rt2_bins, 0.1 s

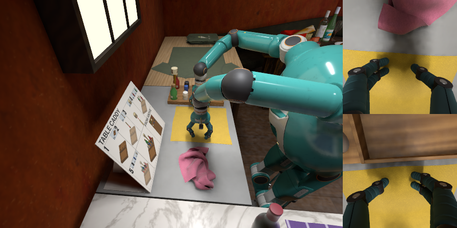R 452 -251 26, -4 1 -100, -100 1 4, 45, tips 0 -32 146, 12 31 147, -12 30 147. L 454 0 29, -2 0 -100, 100 0 -2, 45, tips 0 32 146, 12 -30 147, -12 -30 147. Base. Camera 484 718 711, 11 -78 -61, -99 -11 -4

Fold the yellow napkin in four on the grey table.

0 128 128 127 128 128 128 162 128 128 128 128 128 128 128 128 128 128 128 128 128 128 128 164 128 128 128 128 128 128 128 128 128 128 128 128
